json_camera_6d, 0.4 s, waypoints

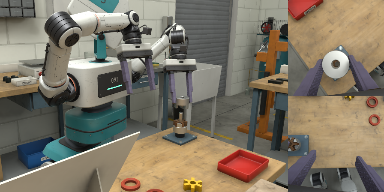R -10 -27 1043, 18 98 -1, -82 14 -56, 92. L 154 17 1138, 6 99 -9, -97 4 -24, 57. Base. Camera 473, 1 -97 -25
{"right": {"position": [-0.010, -0.027, 1.043], "rotation": [0.546, -0.107, -0.831, -0.819, 0.140, -0.556], "gripper": 0.092}, "left": {"position": [0.154, 0.017, 1.138], "rotation": [0.231, -0.106, -0.967, -0.971, 0.039, -0.236], "gripper": 0.057}, "base": [0.000, 0.000, 0.000]}

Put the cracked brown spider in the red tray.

{"right": {"position": [0.050, -0.013, 1.109], "rotation": [0.590, -0.171, -0.789, -0.774, 0.157, -0.613], "gripper": 0.077}, "left": {"position": [0.214, 0.013, 1.117], "rotation": [0.291, -0.206, -0.934, -0.954, -0.139, -0.267], "gripper": 0.047}, "base": [0.000, 0.000, 0.001]}
